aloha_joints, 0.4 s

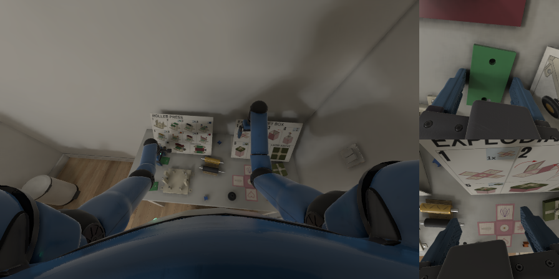R joints 6 22 91 0 -113 -6, 554 -263 255, 0 0 -100, 0 -100 0, 94. L joints 13 26 40 0 -66 66, 537 318 13, 0 0 -100, 98 -20 0, 70. Torso joints 845. Base. Camera 99 -4 957, 53 -3 -85, -6 -100 0
[0.221, 0.456, 0.696, 0.002, -1.148, 1.152, 0.74, 0.100, 0.383, 1.597, 0.000, -1.980, -0.100, 1.00, 0.845, 0.000, 0.000, 0.000]

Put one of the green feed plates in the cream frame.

[0.221, 0.459, 0.689, 0.002, -1.145, 1.152, 0.48, 0.100, 0.383, 1.597, 0.000, -1.980, -0.100, 1.00, 0.845, 0.000, 0.000, 0.000]
